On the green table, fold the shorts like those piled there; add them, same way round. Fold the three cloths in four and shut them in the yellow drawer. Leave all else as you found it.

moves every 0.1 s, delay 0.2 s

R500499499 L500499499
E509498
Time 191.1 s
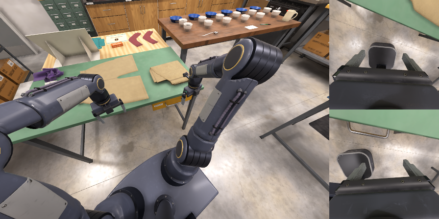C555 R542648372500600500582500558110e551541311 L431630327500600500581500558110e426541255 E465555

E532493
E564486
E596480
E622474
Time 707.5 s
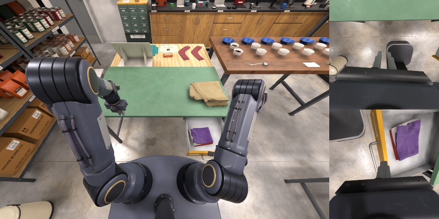C555 R584697293500594533502467594000e582582324 L429654345500600501600500490014e449540293 E500555

R502521500502500500500
R502521500502500500500
R502520500502500500500
R502519499
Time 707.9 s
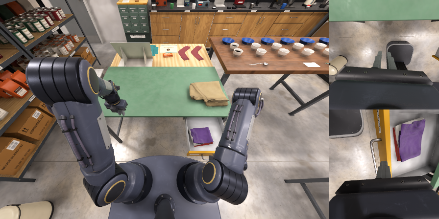C555 R586704293499593536500464593000e586592325 L429654345500600501600500490014e449540293 E500555

R501511499
R500503499
hold
hold
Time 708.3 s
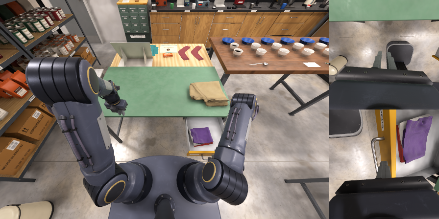C555 R587711293499593537500463593000e589601326 L429654345500600501600500490014e449540293 E500555

R500499503502500500500
R500500507504500499500
R500500508504500499500
R499500508504500500500
R499500512506500500500
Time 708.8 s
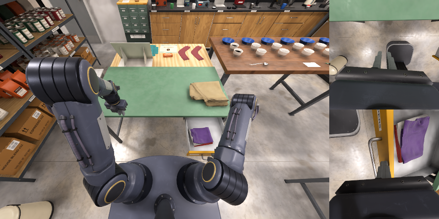C555 R587711295499592540499460592000e589602326 L429654345500600501600500490014e449540293 E500555

R500500518507500500500
R500500522508500500500
R500500525510499500500
R500501525510499500500
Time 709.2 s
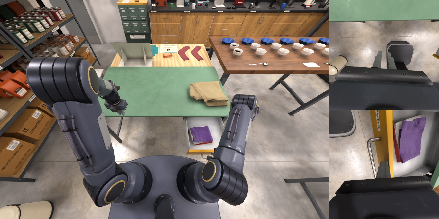C555 R587711299500589545500455589000e590603327 L429654345500600501600500490014e449541293 E500555

R499501525510500500500
R499501524510500500500
R499501524510499501500e500507501
R499501524509499501500
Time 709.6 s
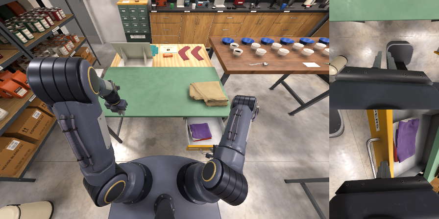C555 R587712308500582557500443582000e591605326 L429654345500600501600500490014e449541293 E500555

R499501525509500500500
R499501525509500500500
R499501524509499500500
R499501524509499500500
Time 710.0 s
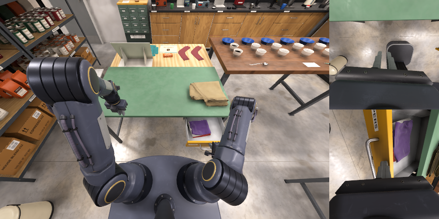C555 R587712316500576565500435576000e591607326 L429654345500600501600500490014e449541293 E500555

R499501524509499500500
R499501524510499500500
R499501524509499501500
R499501524509500501500
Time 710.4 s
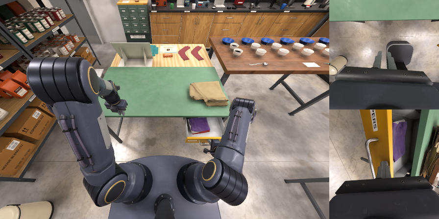C555 R586712323499568574500426568000e592609326 L429654345500600501600500490014e450541293 E500555

R499501524509500500500
R499501523508499500500
R499501524507499500500
R499501524506499500500
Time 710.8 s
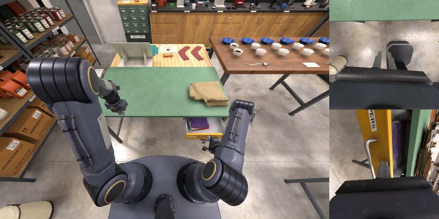C555 R586712332499557582500418557000e593613326 L429654345500600501600500490014e450541293 E500555

R499501523505499500500
R499502523505499501500
R499502523504500501500
R499502523504500500500
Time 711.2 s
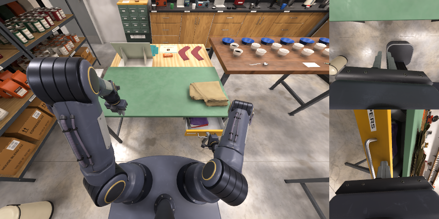C555 R586712339499551586500414551000e593614326 L429654345500600501600500490014e450541293 E500555

R499502523504499500500
R499502523504499500500
R499502523504499500500
R499502523504499500500
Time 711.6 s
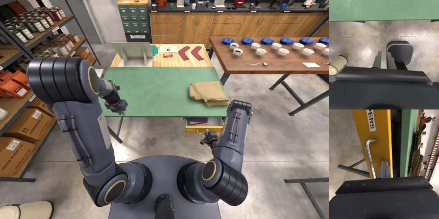C555 R586712348499545589500411545000e591615327 L429654345500600501600500490014e450541293 E500555

R499503522504499501500
R499503522504500501500
R499503522504500500500
R499503522504499500500
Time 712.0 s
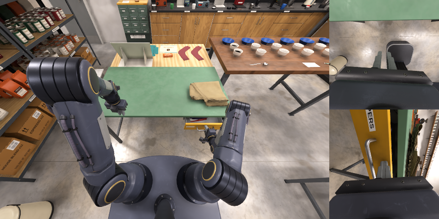C555 R586712355498539592501408539000e591616327 L429654345500600501600500490014e450541293 E500555

R499503521503499501500
R499503515
hold
hold
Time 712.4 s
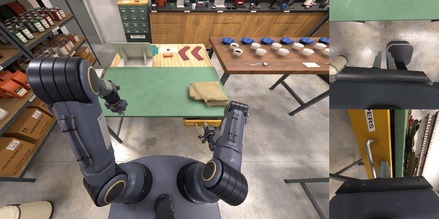C555 R586712362499533594501406533000e590618328 L429654345500600501600500490014e450541293 E500555

hold
R499503505
R499502507
R499502509
R499501510
R499501510
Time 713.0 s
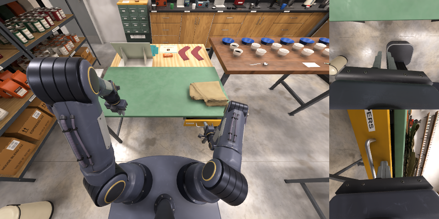C555 R586712363499533594501406533000e590618328 L429654345500600501600500490014e450541293 E500555

R499501510
R499501509
R499501509
R499501510
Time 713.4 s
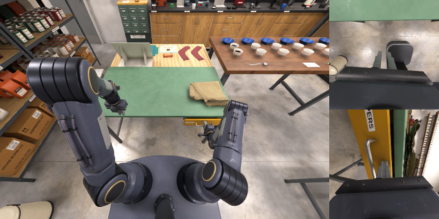C555 R586712365499534594501406534000e589617328 L429654345500600501600500490014e450541293 E500555

R499501510
R499501509
R499501509
R499501510
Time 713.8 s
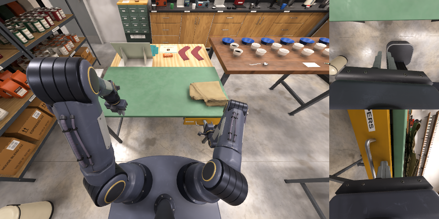C555 R586712367499534594501406534000e588617328 L429654345500600501600500490014e450541293 E500555

R499501510
R499501510
R499501509
R499501509
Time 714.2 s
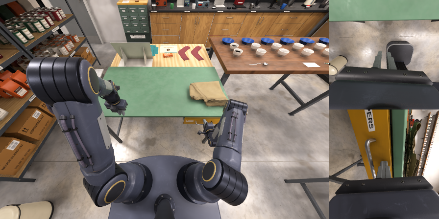C555 R586712369499534594501406534000e588616329 L429654345500600501600500490014e450541293 E500555

R499501509
R499501510
R499501510
R499501510
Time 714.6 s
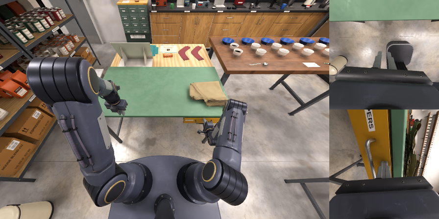C555 R586712371499534594501406534000e588616329 L429654345500600501600500490014e450541293 E500555

R499501509
R499501509
R499501509
R499501510
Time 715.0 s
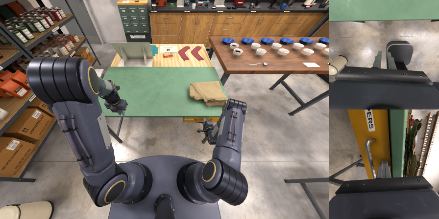C555 R586712373499534594501406534000e587616329 L429654345500600501600500490014e450541293 E500555

R499501511
R499501513
R499501515
R500501500
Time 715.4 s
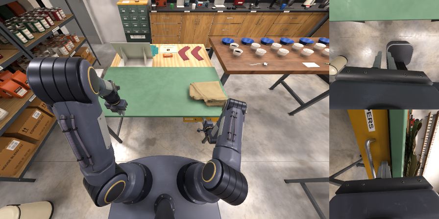C555 R586712374499534594501406534000e587615330 L430654346500600501600500490014e450541294 E500555

hold
hold
hold
hold
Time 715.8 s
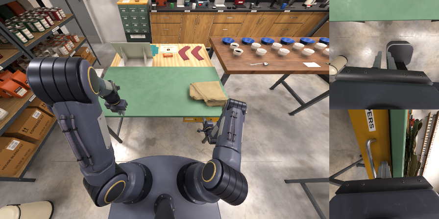C555 R586713373499534594501406534000e587616329 L429654345500600500600500490014e449541293 E500555

hold
R498498492
R498495483499499500500
R499495478
